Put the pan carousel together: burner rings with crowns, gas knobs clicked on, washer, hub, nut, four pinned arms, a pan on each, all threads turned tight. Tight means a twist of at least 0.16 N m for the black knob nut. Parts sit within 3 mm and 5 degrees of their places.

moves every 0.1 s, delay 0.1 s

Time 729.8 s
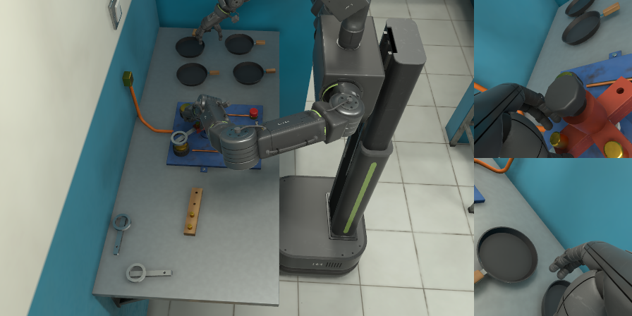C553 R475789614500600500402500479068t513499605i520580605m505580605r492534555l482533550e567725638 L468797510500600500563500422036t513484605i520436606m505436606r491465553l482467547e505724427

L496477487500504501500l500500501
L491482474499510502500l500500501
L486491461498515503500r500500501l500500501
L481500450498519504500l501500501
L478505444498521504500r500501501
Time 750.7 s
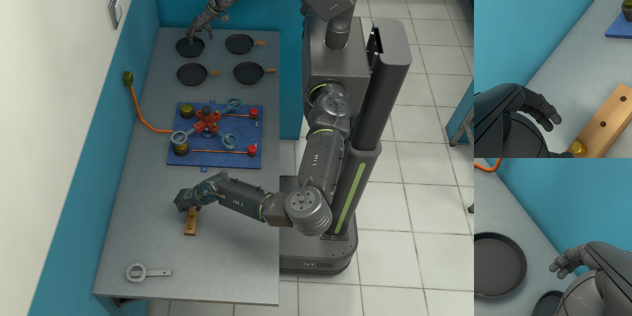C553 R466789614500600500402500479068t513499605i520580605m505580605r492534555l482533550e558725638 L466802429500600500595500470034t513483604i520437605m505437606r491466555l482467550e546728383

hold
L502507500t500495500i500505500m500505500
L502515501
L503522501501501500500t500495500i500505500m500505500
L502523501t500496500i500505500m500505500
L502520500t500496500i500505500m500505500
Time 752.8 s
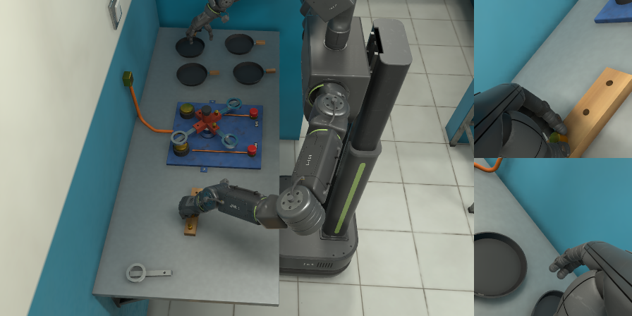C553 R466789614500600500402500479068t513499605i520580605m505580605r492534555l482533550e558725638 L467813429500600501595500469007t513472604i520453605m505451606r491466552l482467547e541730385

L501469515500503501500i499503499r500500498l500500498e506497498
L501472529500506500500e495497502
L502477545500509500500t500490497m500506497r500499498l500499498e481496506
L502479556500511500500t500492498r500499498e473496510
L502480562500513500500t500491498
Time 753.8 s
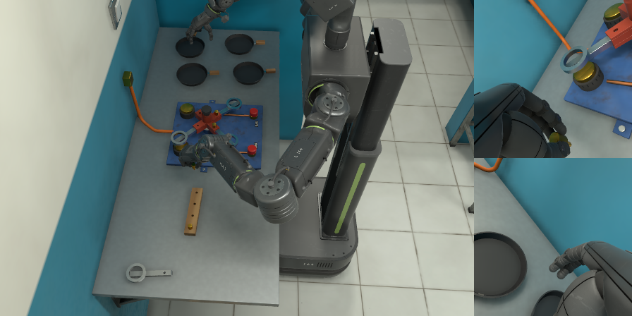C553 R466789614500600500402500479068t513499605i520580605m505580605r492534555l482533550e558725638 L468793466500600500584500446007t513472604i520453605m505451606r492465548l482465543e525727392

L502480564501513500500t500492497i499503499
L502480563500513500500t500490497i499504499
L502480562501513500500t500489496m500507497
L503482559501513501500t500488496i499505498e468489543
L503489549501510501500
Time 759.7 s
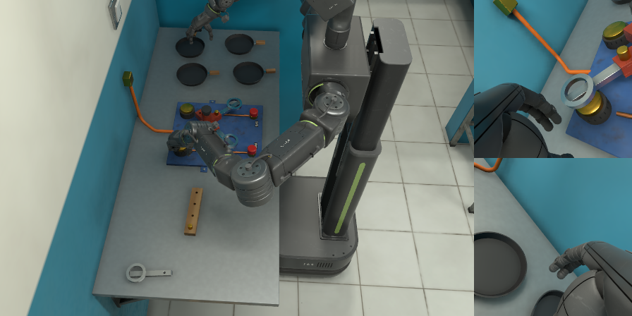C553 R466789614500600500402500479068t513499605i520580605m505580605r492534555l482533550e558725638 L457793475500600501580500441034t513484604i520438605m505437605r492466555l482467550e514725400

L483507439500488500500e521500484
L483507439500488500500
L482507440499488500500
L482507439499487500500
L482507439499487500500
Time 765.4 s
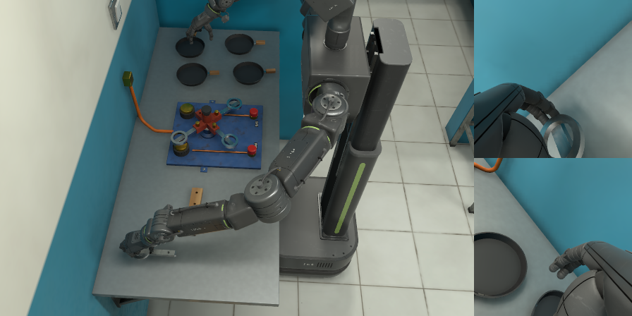C553 R466789614500600500402500479068t513499605i520580605m505580605r492534555l482533550e558725638 L432806398500600499600500494050t513492605i520430605m505429605r492466550l482467545e522732394

L515484564500512500500t501472495r500499498l500499499
L515484564501511500500
L515484564501511499500
L515485564500511499500e491491507
L515485564500512499500m501515497r499499499l500499499e487491509
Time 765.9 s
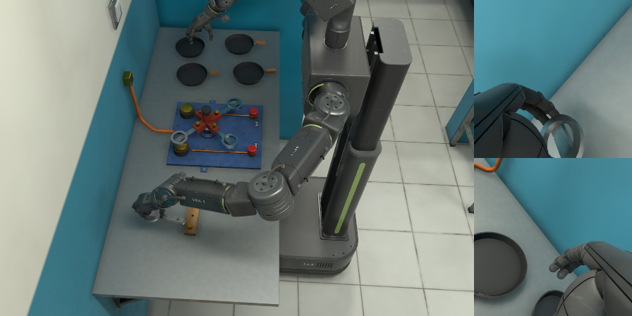C553 R466789614500600500402500479068t513499605i520580605m505580605r492534555l482533550e558725638 L438799426500600499597500476050t513493605i520431605m505429605r492465548l482466543e524726393

L515485564500512499500e485492511
L515484564501512499500e483493513
L515484564501511499500e481494515
L515485563500511499500e479492518
L515485563500511500500e477492521
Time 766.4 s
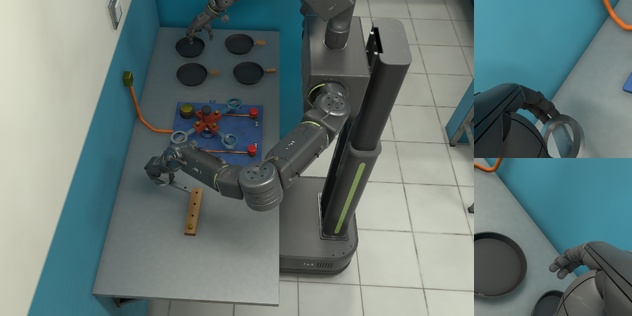C553 R466789614500600500402500479068t513499605i520580605m505580605r492534555l482533550e558725638 L444793455500600499591499460050t512493605i521431605m506429605r491465547l482465543e518723397

L515485563500512500500e475492525
L515484563500512500500e475491527
L516485563500511499500e475492529
L515485562500511499500e475492532
L515485563501511499500e475492536
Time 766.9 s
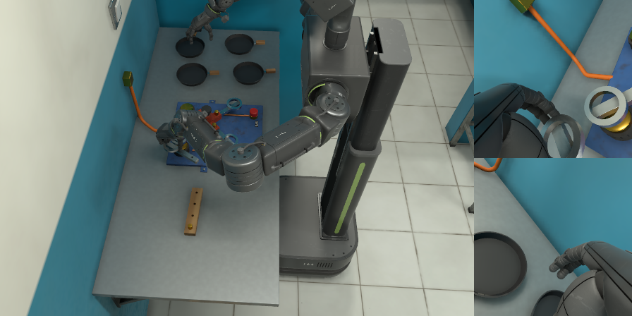C553 R466789614500600500402500479068t513499605i520580605m505580605r492534555l482533550e558726638 L450787483501600498583498444050t512493605i521431605m506429605r491465547l482465543e507719408

L515485562501511500500e476492539
L515485562500511500500e477493542
L516485562500512500500e479493544
L514486556500511499500e482494543
L512489547500509500500e487494536
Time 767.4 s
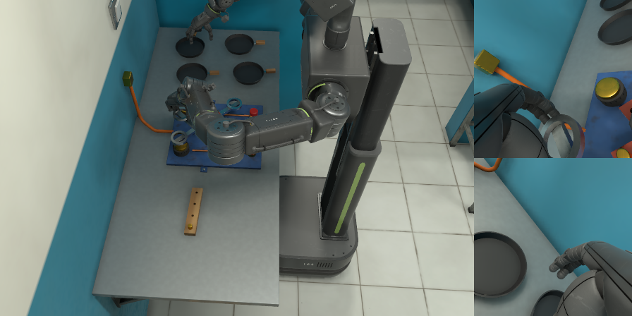C553 R466789614500600500402500479068t513499605i520580605m505580605r492534555l482533550e558726638 L456781512501600498572498431050t512493605i521431605m506429605r491465547l482465543e497716425

L509492532501506500500t503471494m499515497r500499500
L506496516
L502498505
hold
hold
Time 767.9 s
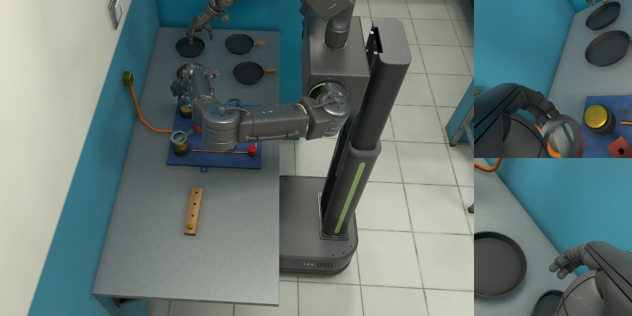C553 R466789614500600500402500479068t513499605i520580605m505580605r492534555l482533550e558725638 L458779523501600498567498426050t513493605i520431605m505429605r491464547l482465543e493714435

hold
hold
hold
L502498497
hold
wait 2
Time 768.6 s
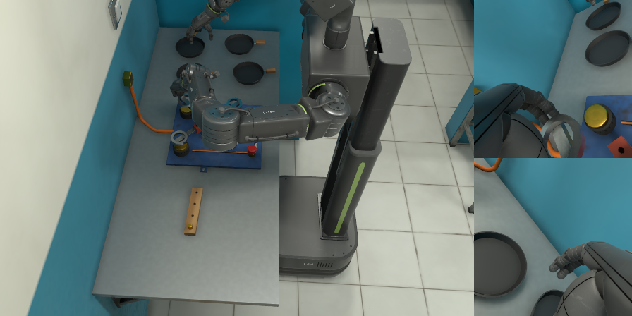C553 R466789614500600500402500479068t513499605i520580605m505580605r492534555l482533550e558726638 L459779522501600498567498426050t513492605i520431605m505429605r491464547l482465543e493714435

hold
L495498514
L490497529499501500500
L485500542
L483505546500501500500
L483518545e493518550
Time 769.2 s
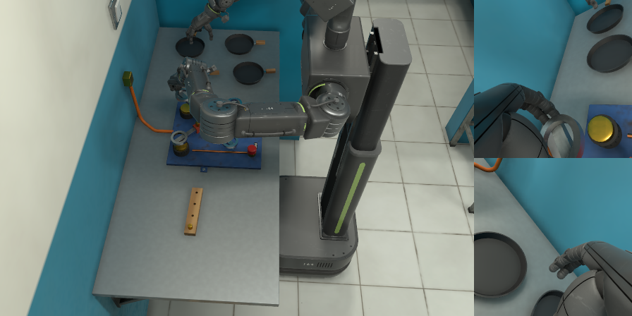C553 R466789614500600500402500479068t513499605i520580605m505580605r492534555l482533550e558725638 L455778531501600498566497425050t513492605i520431605m505429605r491464547l482465543e491715444

L485530542501501500500e496525549
L487536537e499529546
L489536531500501501500e502530542
L494532519e503524528
L500527507
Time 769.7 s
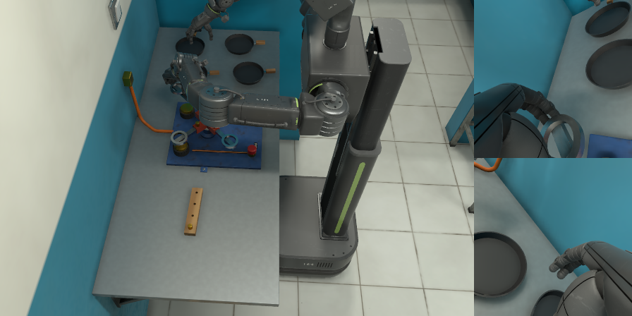C553 R466789614500600500402500479068t513499605i520580605m505580605r492534555l482533550e558725638 L448791549502600498565497424050t513492605i520431605m505429605r491464547l482465543e489726465

L505517497
L508509492
L509502490t501472494i498514498
L509499490
L509498490
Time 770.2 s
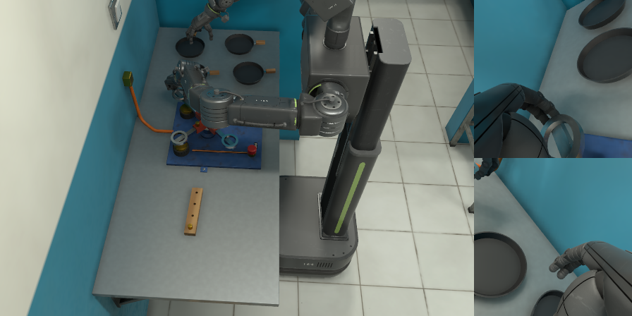C553 R466789614500600500402500479068t513499605i520580605m505580605r492534555l482533550e558726638 L449799550501600498565498424050t513492605i520431605m505429605r491464547l482465543e489730466

L508498491
L506498493
hold
hold
hold
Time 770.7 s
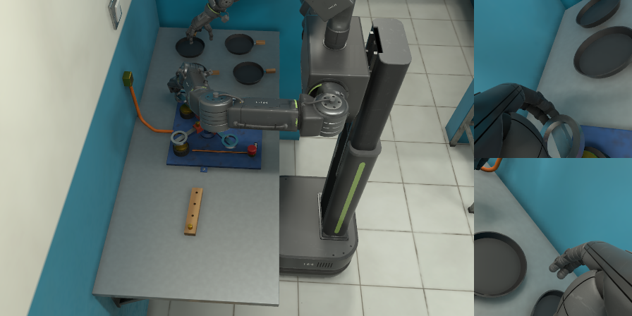C553 R466789614500600500402500479068t513499605i520580605m505580605r492534555l482533550e558726638 L452799547501600498565498424050t512493604i520431605m505430605r491464547l482465543e489729462

hold
L506499493
L511499487
L514498483
L514498484
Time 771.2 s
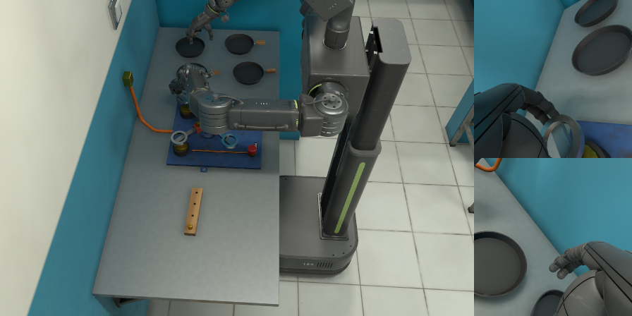C553 R466789614500600500402500479068t513499605i520580605m505580605r492534555l482533550e558726638 L454799544501600498565498424050t512493604i520431605m505430605r491464547l482465543e489729460

L508498488500498500500
L502499492500497500500
hold
L501499497
hold
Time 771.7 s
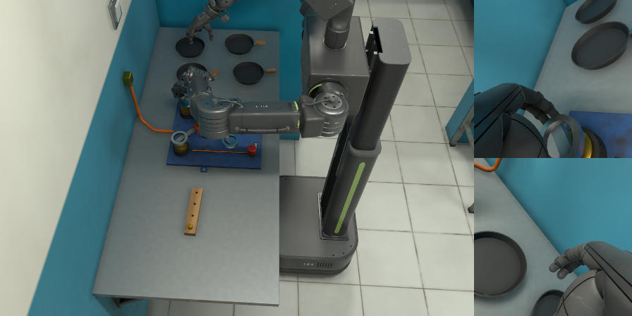C553 R466789614500600500402500479068t513499605i520580605m505580605r492534555l482533550e558726638 L456799541501600498567498426050t513492604i520430605m505429605r491464547l482465543e489728455

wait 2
L501499498t500486499i499507500m501508499
Lt500501500i500501500m500501500
Li500499500m500499500
Lt500501500i500499500m500499500
Lt500502500i500498500m500499500
Lt500503500i500498500m500498500
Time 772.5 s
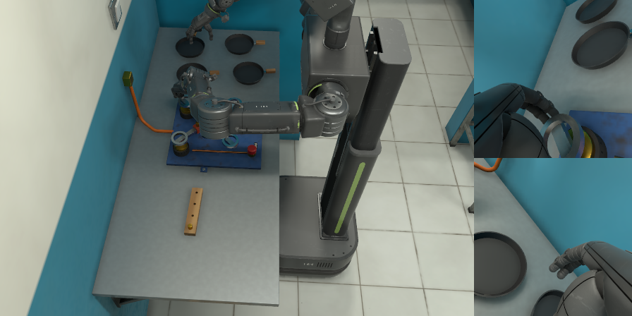C553 R466789614500600500402500479068t513499605i520580605m505580605r492534555l482533550e558726638 L456799540501600498567498426054t513494604i520428605m505427606r491464547l482465543e489728455

Lt500508500i500492500m500492500r500501503l500501503
Li500492500m500490499
Lt500505500i500495500m500494500r500502506l501502505
Lt500501500m500500499r500500503l500500503
L501494497i500501500m500503500r500500503e499495500
